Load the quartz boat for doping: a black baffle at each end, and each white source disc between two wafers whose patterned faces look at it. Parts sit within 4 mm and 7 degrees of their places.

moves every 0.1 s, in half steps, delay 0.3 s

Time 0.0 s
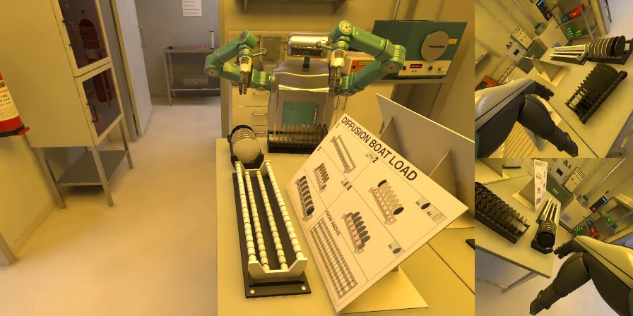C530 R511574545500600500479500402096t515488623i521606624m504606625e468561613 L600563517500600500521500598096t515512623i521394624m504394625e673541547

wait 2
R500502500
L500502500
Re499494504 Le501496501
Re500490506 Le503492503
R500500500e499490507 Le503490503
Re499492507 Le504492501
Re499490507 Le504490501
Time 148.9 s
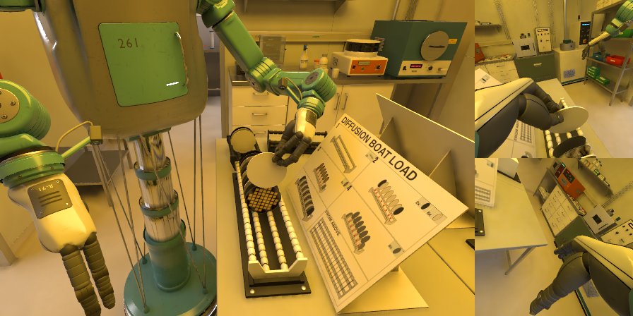C530 R451574304500600500564500423096t515488623i521606624m504606625e370493324 L526579380441580487487506599000t515462624i521451625m504448624e521546474

L499532501
L500516500
hold
hold
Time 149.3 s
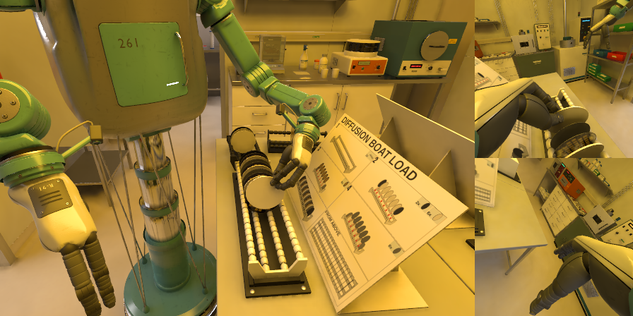C530 R451574304500600500564500423096t515488623i521606624m504606625e370493324 L526592380442581487487507599000t515462624i521451625m504448624e518548472

hold
L500500497506494500500
L500500497510488501500
L500506497510486501500
L499514499510490501500
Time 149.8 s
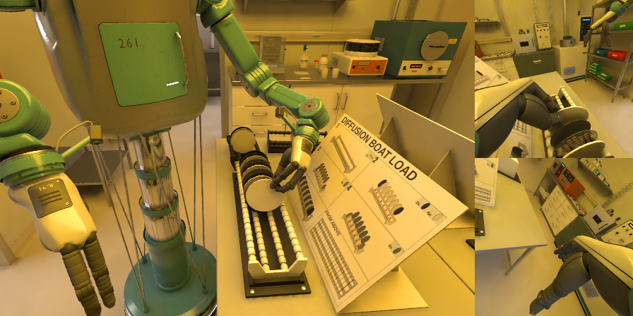C530 R451574304500600500564500423096t515488623i521606624m504606625e370493324 L526592380443581487487506599000t515462624i521451625m504448624e518548472

L499518499506494500500
L499520499503498500500
L499520499506504500500
L501516496510508501500
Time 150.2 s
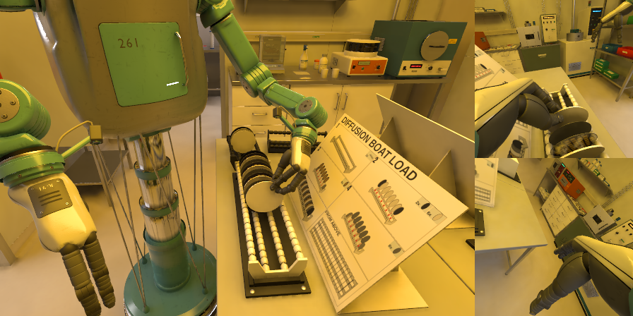C530 R451574304500600500564500423096t515488623i521606624m504606625e370493324 L526594379443581488478499598000t515462624i521451625m504448624e517549472

L503512497511510503500
L501508499511508503500
L500504500509506503500
hold
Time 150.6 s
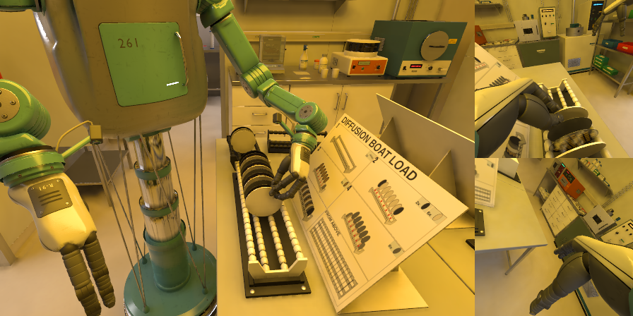C530 R451574304500600500564500423096t515488623i521606624m504606625e370493324 L526598379442581494482494598000t515462624i521451625m504448624e519548467

hold
hold
hold
hold
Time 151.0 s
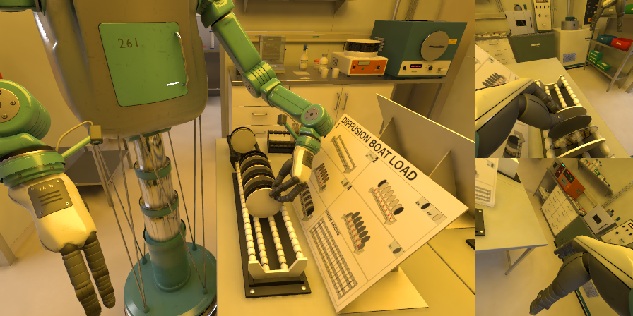C530 R451574304500600500564500423096t515488623i521606624m504606625e370493324 L526599379440580500485489598000t515462624i521451625m504448624e520546465

hold
L499502501
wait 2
Lt501494498i500501499m500502499
Lt500501500i500499500m500501500
Lm500499500
Lt500501500i500498501m500498500
Lt500502500i500496501m500497500
Lm500497500
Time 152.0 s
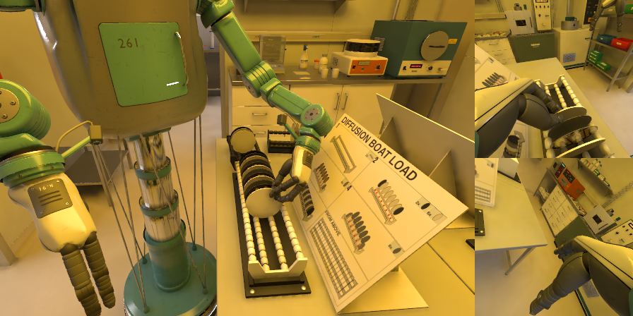C530 R451574304500600500564500423096t515488623i521606624m504606625e370493324 L526599379440580500485489598000t515463624i521451625m504448624e520547465

Lt500503500i500495501
Lt500504500i500494501
Li500493501
Lt500505500i500493500
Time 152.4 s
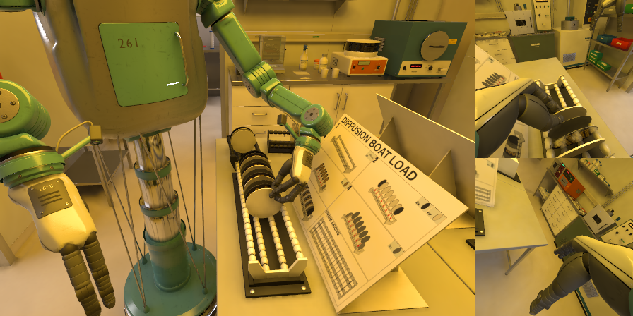C530 R451574304500600500564500423096t515488623i521606624m504606625e370493324 L526599379440580500485489598001t515464624i521450626m504445624e520547465

L500502500t500505501
Lt500506501i500499499
L499500499t500506502i500502500
hold
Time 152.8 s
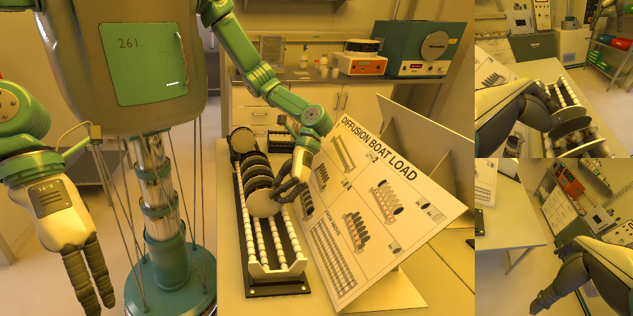C530 R451574304500600500564500423096t515488623i521606624m504606625e370493324 L526599379440580501485488598004t515464623i520445627m504444624e520546465

L500500500
hold
Lt500504501
hold
